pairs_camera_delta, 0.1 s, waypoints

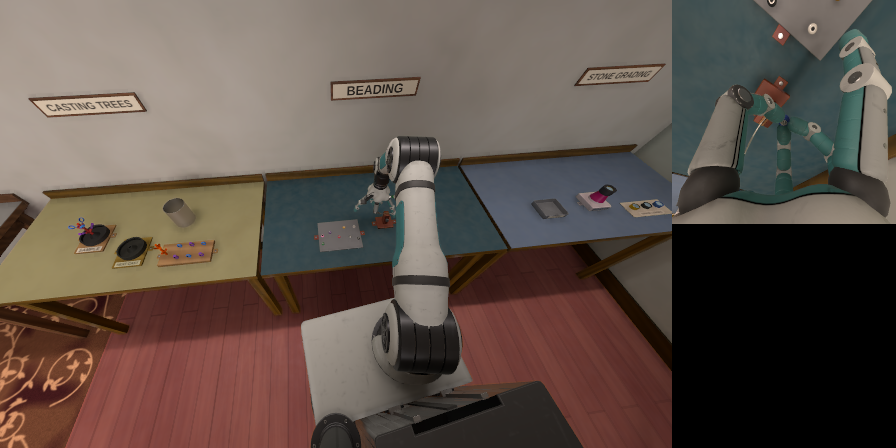R 187 -77 1131, 0 58 81, 20 -80 57, 9, tips 0 -12 131, 89 -29 145, 7 10 131, -7 10 132, -89 -29 145. Camera 1799, 0 -58 -81

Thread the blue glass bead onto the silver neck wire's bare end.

position x=+1 y=+3 z=+4 rotation rx=+0.8 ry=+0.3 rz=+0.4 grip=-9 thumb thumb_x=+0 thumb_y=+5 thumb_z=-4 index index_x=+0 index_y=+0 index_z=+0 middle middle_x=-3 middle_y=-4 middle_z=-3 ring ring_x=+4 ring_y=-5 ring_z=-5 little little_x=+0 little_y=+0 little_z=+0
